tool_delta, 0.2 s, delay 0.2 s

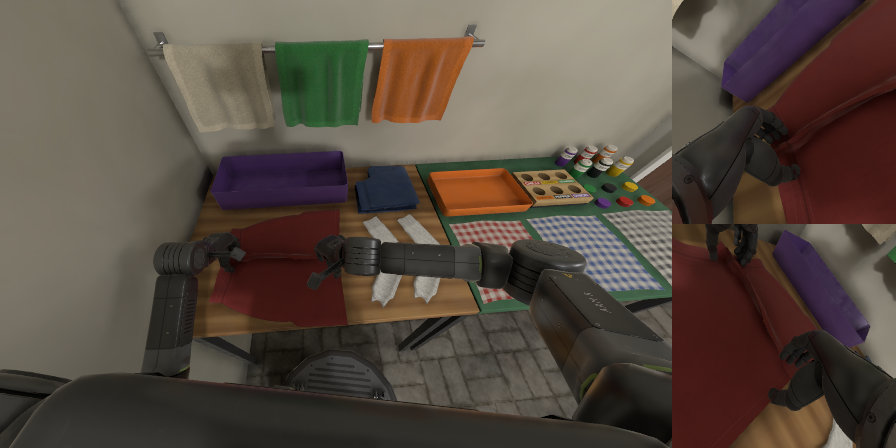R -20 593 303, 0 100 0, -56 0 83, 50, tips 15 14 124, 21 79 125, 4 79 126, -13 80 122, -28 81 109. L -304 613 336, 0 100 1, 7 1 -100, 52, tips 15 -13 125, 21 -80 125, 4 -80 125, -13 -79 122, -27 -82 109. Base. Head 5 52. Camera 1419, 0 80 61, 100 0 0

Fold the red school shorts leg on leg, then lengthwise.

R507480499500500509500t500500500i500500500m500500500r500500500l500501500 L499502473500500500499t500499500i500500500m500500500r500500500l500499500 B500500500
